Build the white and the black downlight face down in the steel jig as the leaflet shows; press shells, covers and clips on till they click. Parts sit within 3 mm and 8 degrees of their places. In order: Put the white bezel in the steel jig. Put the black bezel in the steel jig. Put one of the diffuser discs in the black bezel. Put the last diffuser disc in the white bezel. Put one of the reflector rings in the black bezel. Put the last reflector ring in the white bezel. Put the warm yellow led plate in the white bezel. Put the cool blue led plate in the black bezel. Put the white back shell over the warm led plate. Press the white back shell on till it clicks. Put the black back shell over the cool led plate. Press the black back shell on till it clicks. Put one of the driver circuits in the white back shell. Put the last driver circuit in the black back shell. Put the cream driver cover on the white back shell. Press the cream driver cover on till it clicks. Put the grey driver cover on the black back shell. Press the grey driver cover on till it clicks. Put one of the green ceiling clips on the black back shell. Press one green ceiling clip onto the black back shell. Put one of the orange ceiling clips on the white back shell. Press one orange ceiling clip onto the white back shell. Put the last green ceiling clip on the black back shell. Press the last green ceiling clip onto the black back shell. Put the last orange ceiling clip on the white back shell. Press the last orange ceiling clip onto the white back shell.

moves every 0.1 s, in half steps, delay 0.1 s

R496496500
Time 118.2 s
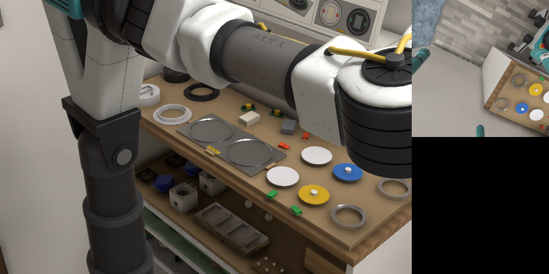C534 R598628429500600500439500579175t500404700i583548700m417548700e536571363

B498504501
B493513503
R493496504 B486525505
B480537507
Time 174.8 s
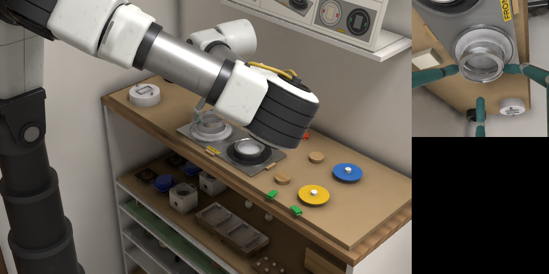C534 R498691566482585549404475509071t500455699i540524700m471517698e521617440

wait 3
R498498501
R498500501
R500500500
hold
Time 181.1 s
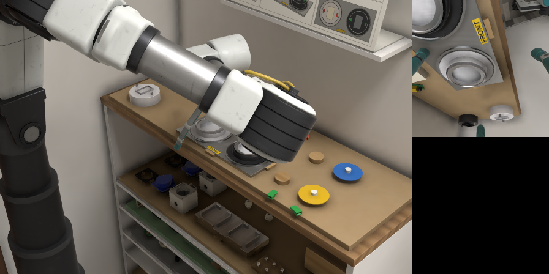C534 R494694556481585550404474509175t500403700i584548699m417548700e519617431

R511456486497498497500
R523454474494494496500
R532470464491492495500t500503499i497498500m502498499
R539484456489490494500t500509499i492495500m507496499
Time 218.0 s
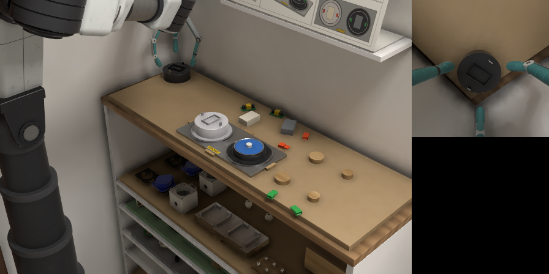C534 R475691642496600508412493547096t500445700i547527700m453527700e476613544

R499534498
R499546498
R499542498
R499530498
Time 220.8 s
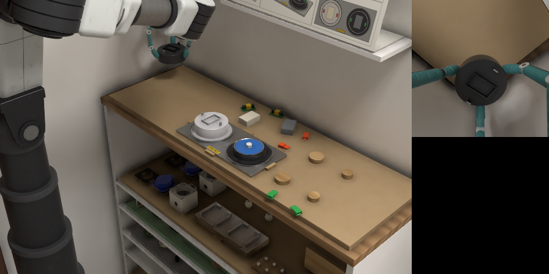C534 R472681633498600508417494555078t500456698i540524700m461523699e488616536

R501496361499550503500
R524498364499556503500e570536392
R547498369499562503500e582506389
R562500375499566503500e581490387
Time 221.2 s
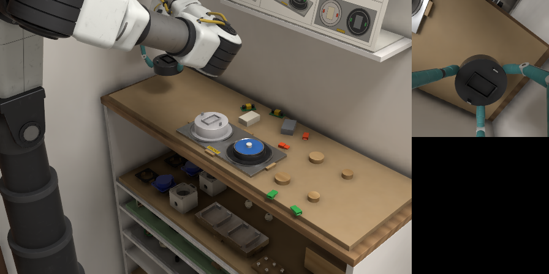C534 R472679610499600509435492576078t500456698i540524700m461524699e500627517

R569500381499566503500e566498387
R573500384499566503500e559494383
R573500384499566503500i468483492m531482492e555486383
R574498386499566503500e546488378
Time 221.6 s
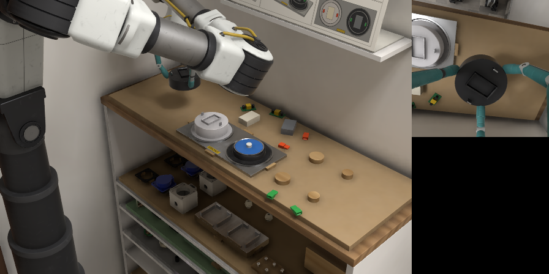C534 R484679588502599510469491595078t500456698i540524700m461524699e513627497

R574498386499566503500
R574498386501566502500
R574498386500566500500
R574498386500566500500
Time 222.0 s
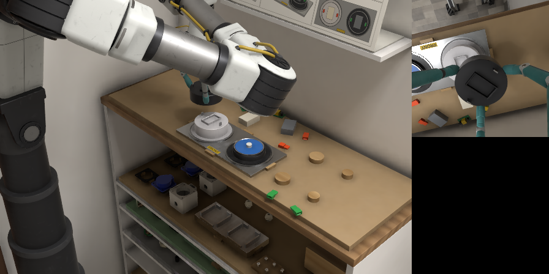C534 R498679569504599509509490599078t500456698i539524699m461523699e520626476

R574496386500566500500i470482493m531483493
R573500388500564500500
R566520398500558500500
R557544413500550500500
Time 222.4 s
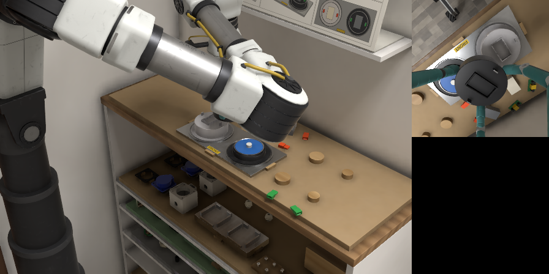C534 R512679549507599508547490588078t500456698i539524699m461524699e521624454

R536556444500534500500
R517556470
R503536492499506498500
R499518498
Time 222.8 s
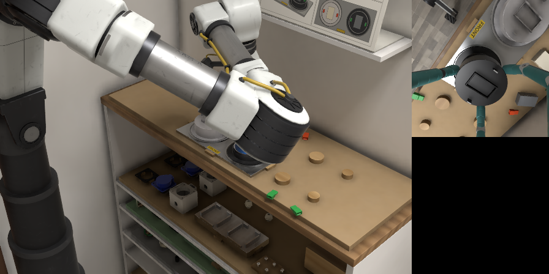C534 R520688537508599506566490574078t500456698i539524699m461524699e518625442

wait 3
Ri468482492m532482492
hold
R496498502
R495498504
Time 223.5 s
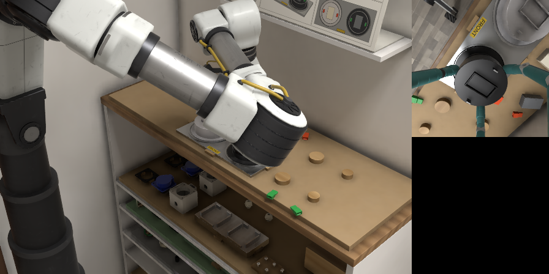C534 R520690537509599506566490574078t500455699i540524699m460524699e518626442

hold
R496496502
hold
hold
R498502501496502502500t500523497i467481492m533482492
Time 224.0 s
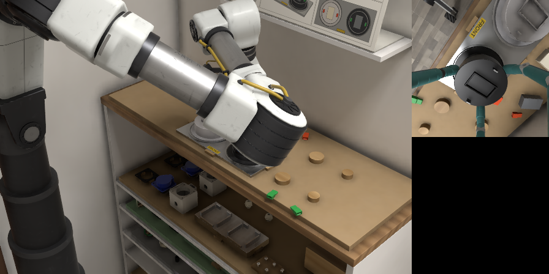C534 R520690537509599506566490574078t500455699i540524699m460524699e518626442

R498508501492502501500
R499514503492502501500e504500514
R498516501
R497518499
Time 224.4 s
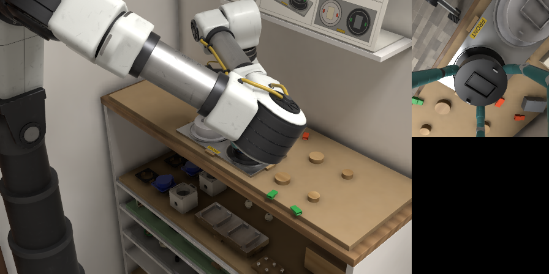C534 R520692537508600502567493574078t500455699i540524699m461523699e518626444

R497518499
R497518499
R498516501
R496514502
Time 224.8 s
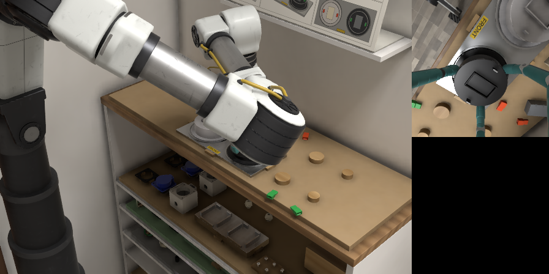C534 R520696537508600502567494574078t500455699i540524699m460523699e517627444

R496510500
hold
Rt500518498i475486495m525486495
Rt500506499i492495499m509495499
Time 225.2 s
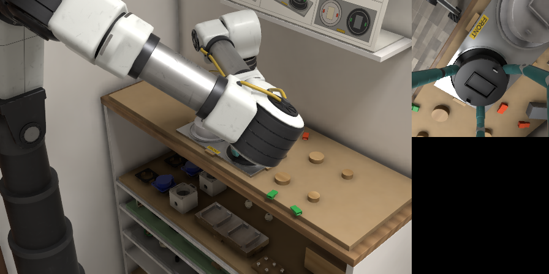C534 R521697537508600502567493574079t500455699i540524699m460523699e517628444

Rt500499501i501500500m500501500
Rt500499501i501500500m499501500
Rt500498500i501500500m499501500
R496498502t500498500i502501500m499501500
Rt500494500i505502500m496502500
